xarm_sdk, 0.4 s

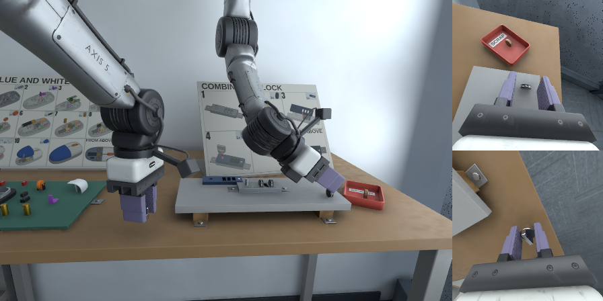R 115 -156 48, 0 0 -100, 40 -92 0, 25. L 351 145 79, 62 54 -57, 66 -75 1, 40. Base. Camera 480 -409 275, -56 78 -26, 81 59 3
right.set_servo_cartesian([115.0, -155.5, 48.3, -179.8, -0.1, 23.6])
right.set_gripper_position(229)
left.set_servo_cartesian([350.9, 145.0, 78.5, 179.2, -55.1, 41.9])
left.set_gripper_position(363)
base.move(0.0, 0.0, 0.0)

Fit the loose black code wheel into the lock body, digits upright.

right.set_servo_cartesian([115.3, -155.5, 48.6, -179.8, -0.1, 23.6])
right.set_gripper_position(0)
left.set_servo_cartesian([352.5, 146.7, 76.8, 179.6, -54.8, 41.9])
base.move(-0.1, 0.0, 0.0)
